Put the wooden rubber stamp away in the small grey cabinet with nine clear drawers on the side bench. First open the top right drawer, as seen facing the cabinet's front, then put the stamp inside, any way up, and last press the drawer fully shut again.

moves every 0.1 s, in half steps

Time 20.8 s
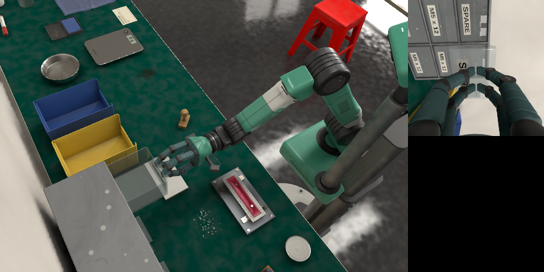C556 R488710367415500447500400500000t518493646i518507646m482507646r482493646e596660417

R502500502t500498500i500502500m500502500r500498500
R504500504t500496500i500504500m500504500r500496500
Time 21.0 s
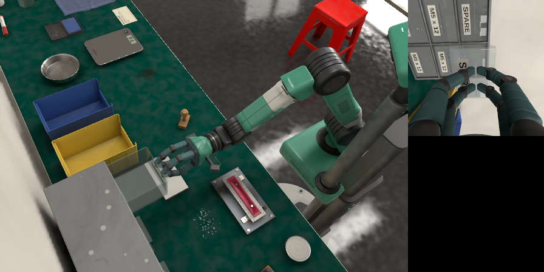C556 R488710367415500447500400500001t518492647i518508647m482508647r482492647e596660417

R510500510500502498500t500490499i500510499m500510499r500490499
R516502518498504494500t500477500i500523500m500523500r500477500
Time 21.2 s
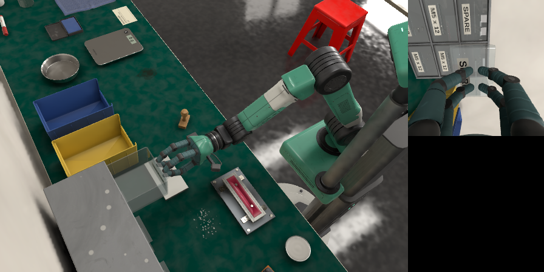C556 R490710368415500447499400500013t518485646i518514646m482514646r482486646e597660417

R520506534496508486500t500478500i500523500m500523500r500477500
R521512552490512478500i500516500m500516500
